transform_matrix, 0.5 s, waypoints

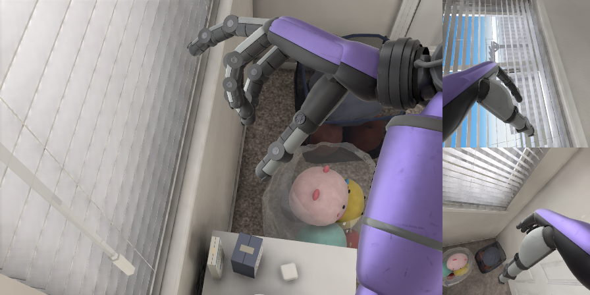R 661 64 1553, 0 0 -100, 100 0 0, 168, tips 26 -19 216, 37 182 218, 7 183 219, -22 184 213, -49 181 180. L 632 671 1376, 23 78 -58, -97 19 -13, 135, tips 26 19 216, 35 -71 202, 7 -214 214, -17 -62 177, -38 -73 174. Camera 305 889 2038, 40 -21 -89, -59 -80 -7
right matrix: 0.001 1.000 0.000 0.661 1.000 -0.001 -0.002 0.064 -0.002 0.000 -1.000 1.553; gripper: 0.168; thumb: 0.026 -0.019 0.216; index: 0.037 0.182 0.218; middle: 0.007 0.183 0.219; ring: -0.022 0.184 0.213; little: -0.049 0.181 0.180
left matrix: -0.014 -0.973 0.230 0.632 -0.594 0.193 0.781 0.671 -0.805 -0.126 -0.580 1.376; gripper: 0.135; thumb: 0.026 0.019 0.216; index: 0.035 -0.071 0.202; middle: 0.007 -0.214 0.214; ring: -0.017 -0.062 0.177; little: -0.038 -0.073 0.174

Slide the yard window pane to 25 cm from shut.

right matrix: 0.001 1.000 0.000 0.660 1.000 -0.001 -0.001 0.063 -0.001 0.000 -1.000 1.553
left matrix: 0.021 -0.973 0.229 0.670 -0.261 0.216 0.941 0.641 -0.965 -0.079 -0.249 1.360; gripper: 0.133; index: 0.035 -0.066 0.196; ring: -0.017 -0.063 0.178; little: -0.035 -0.070 0.170
